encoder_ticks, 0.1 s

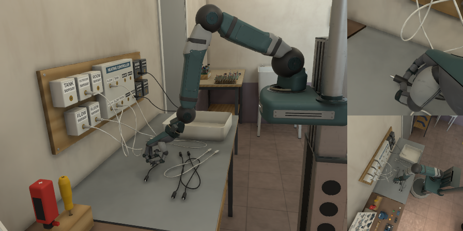R joints -21 54 116 -31 38, 546 220 77, 2 40 -92, 99 -15 -4, 2, tips 18 34 106, 18 57 108, 6 45 63. Torso joints 757. Base. Camera 173 1136 566, 28 -92 -28, -96 -28 -5
1810,2661,3371,1697,2477,2,18,34,106,18,57,108,6,45,63,757,0,0,2048

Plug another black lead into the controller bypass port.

1877,2580,3426,1745,2545,0,19,41,103,20,51,104,6,45,63,757,0,0,2048
